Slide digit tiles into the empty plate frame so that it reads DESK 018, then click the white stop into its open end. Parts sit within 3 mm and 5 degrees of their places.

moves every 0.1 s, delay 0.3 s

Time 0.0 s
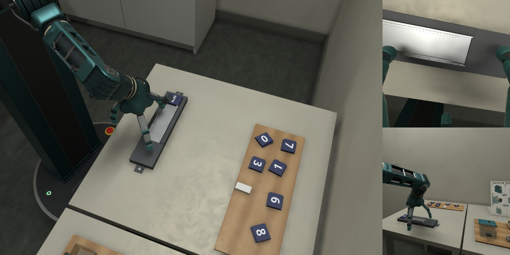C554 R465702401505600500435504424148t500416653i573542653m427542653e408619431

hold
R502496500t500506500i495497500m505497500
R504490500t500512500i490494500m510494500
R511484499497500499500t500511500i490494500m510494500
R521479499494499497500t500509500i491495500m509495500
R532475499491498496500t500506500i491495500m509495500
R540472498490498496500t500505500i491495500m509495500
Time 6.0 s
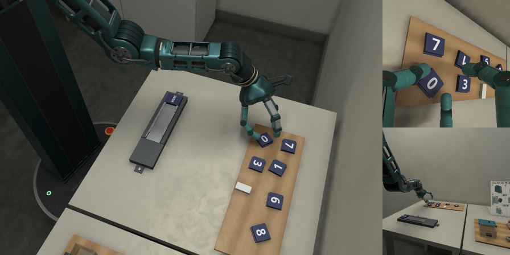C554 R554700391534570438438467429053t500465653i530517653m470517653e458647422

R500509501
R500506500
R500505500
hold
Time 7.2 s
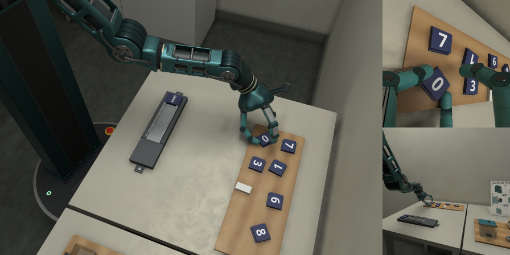C554 R555705391534570437439465429044t500470652i525515653m473516652e460645422

R498497499t500505499i495497498
R499489499500500500500
R500483499
R499488500500500499500
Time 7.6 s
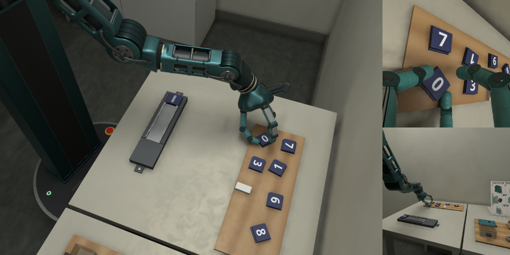C554 R554705391533571437439465429040t500470652i521512651m474515652e460646422

R499495500
hold
hold
R498496500
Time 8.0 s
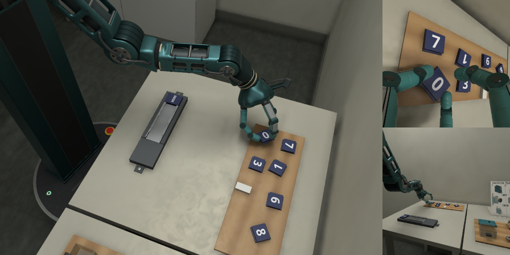C554 R554701390534570438439466429039t500470652i519511650m474515652e458647422

R494491500500499500500
R487488498500496500500
R480488497500494500500
R467489496500491500500
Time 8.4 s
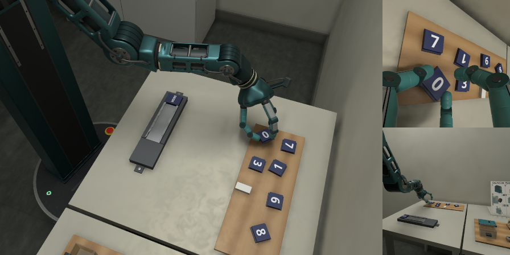C554 R553699390534570438439466428039t500470652i519511650m474515652e457648422

R457490495500489500500
R448493494500487500500
R445495493500487500500
R443497493500487500500
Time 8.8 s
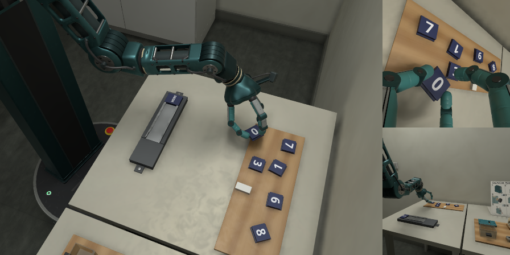C554 R540694389542570443449466421039t500470652i519511650m474515652e443655421

R443499493500487501500
R443501493500487501500
R443501493500487500500
R443502493499488500500
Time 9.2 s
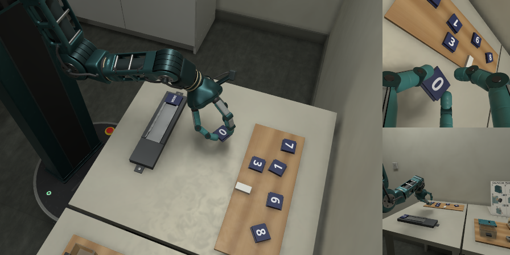C554 R517692387553571453465467412038t500470652i519511650m474515652e421661423

R443504493499488500500
R445506493500487501500
R449508494500487501500
R457509495500488501500
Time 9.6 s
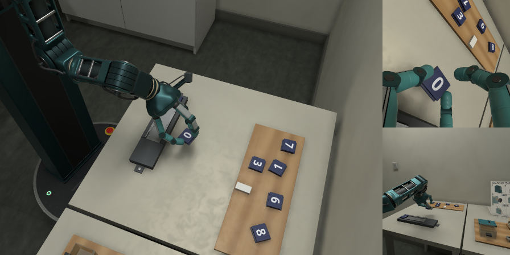C554 R493693385561570463483466407038t500470652i519511650m474515652e406662432

R466511495500490501500
R477512496500493501500
R486513498500496501500
R494513501
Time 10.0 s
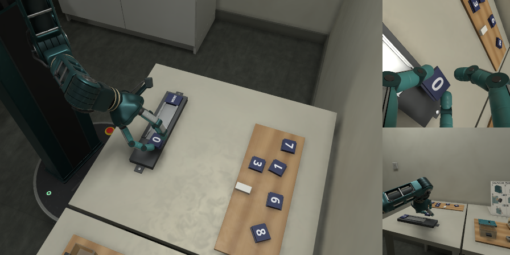C554 R474696383567570475500466406038t500470652i519511650m474515652e405661438

R500512503
R502509504t500503499i499499500m504498499
R501506503m503498500
R500503501t500498501i503502502m497502502
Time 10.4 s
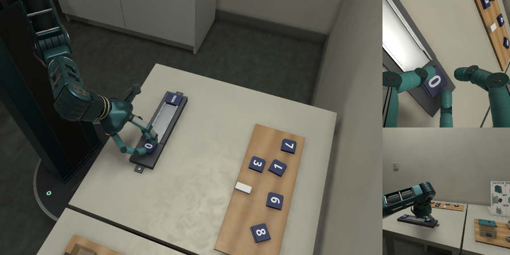C554 R471701383567570477503466406033t500474651i519511650m478513651e405661439

Rt500501500i499500500m500500501
Rt500502500i497499500m501499500
R500500500500500500500i496498499
Rt500503500
Rt500502500m501499500
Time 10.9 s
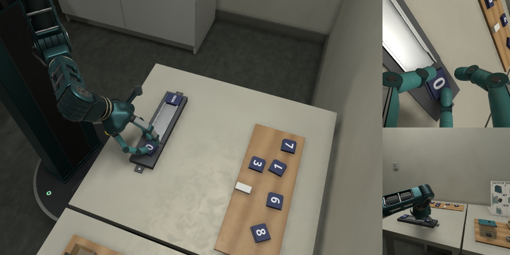C554 R471702384567570477503466406030t500475651i519511651m481511651e405661440

Rt500502500
Rm502499500
R501500499500501500500t500493501i508505502m493504502
R501499499501505501500t500487501i513508502m488507502
R502498498501509503500t500487501i513508502m487507502
R502497498502512504500m488507501
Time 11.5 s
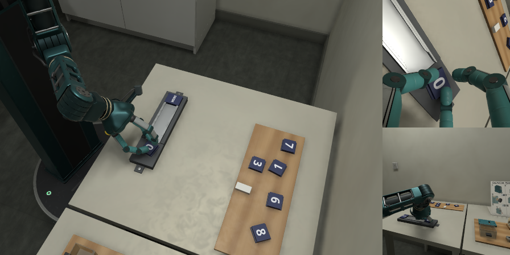C554 R471702384567570477503466406024t500479651i516509651m483510650e405661440

R502496497502512504500m489506501
R502494498502511503500m491505501
R502494498501508502500m493504501
R501501499m500500501
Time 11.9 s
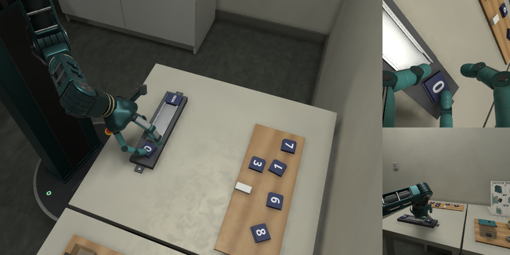C554 R472701383561574470492468406051t500465652i530517653m472516652e403660441

R500508500m503498500
R499510500
R499510501501500500500m502499501
R500510501
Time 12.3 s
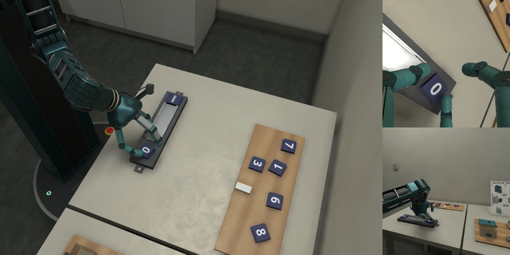C554 R473700382556575465484469406056t500465652i530518653m466519652e402660441

R501510502m495503503
Rm491505504
Rm488507505
Rm486508505
